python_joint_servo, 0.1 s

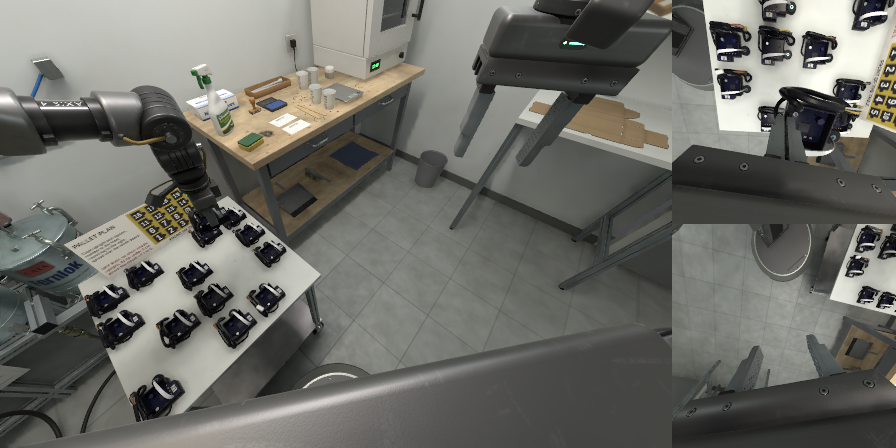R joints 162 35 -114 126 -73 59 -158, 330 -239 1309, 0 0 -100, 42 91 0, 62. L joints 107 25 -120 89 -72 15 93, 568 256 989, -3 7 -100, 86 51 1, 2. Torso joints 773. Base. Head -9 51. Camera 125 -12 1463, 62 -10 -78, -17 -99 0
right.servo_j([2.835, 0.612, -1.983, 2.200, -1.278, 1.029, -2.755])
right.gripper.move(0.062)
left.servo_j([1.869, 0.429, -2.096, 1.555, -1.259, 0.270, 1.617])
left.gripper.move(0.002)
torso.move(0.773)
base.move(0.000, 0.000, 0.000)
head.move(-0.166, 0.895)

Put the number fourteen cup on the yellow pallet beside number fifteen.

right.servo_j([2.836, 0.613, -1.983, 2.201, -1.277, 1.028, -2.754])
left.servo_j([1.969, 0.377, -2.082, 1.751, -1.243, 0.308, 1.688])
left.gripper.move(0.000)
head.move(-0.168, 0.894)
